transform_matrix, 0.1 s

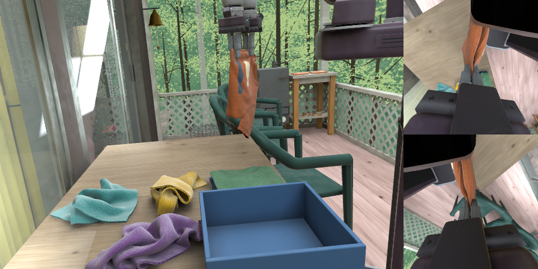R 411 -70 354, 0 0 -100, 100 -3 0, 7. L 415 62 354, 0 0 -100, -100 3 0, 8. Base. Camera 0 1107 373, 46 -85 -26, -88 -46 -8
right matrix: 0.030 1.000 0.000 0.411 1.000 -0.030 0.003 -0.070 0.003 0.000 -1.000 0.354; gripper: 0.007
left matrix: -0.026 -1.000 -0.004 0.415 -1.000 0.026 -0.002 0.062 0.002 0.004 -1.000 0.354; gripper: 0.008
base: 0.000 0.000 0.000

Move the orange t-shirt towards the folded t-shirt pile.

right matrix: 0.143 0.990 0.011 0.427 0.990 -0.143 0.019 -0.066 0.021 0.008 -1.000 0.356; gripper: 0.005
left matrix: -0.139 -0.990 0.028 0.443 -0.990 0.139 -0.014 0.064 0.010 -0.030 -0.999 0.354; gripper: 0.005
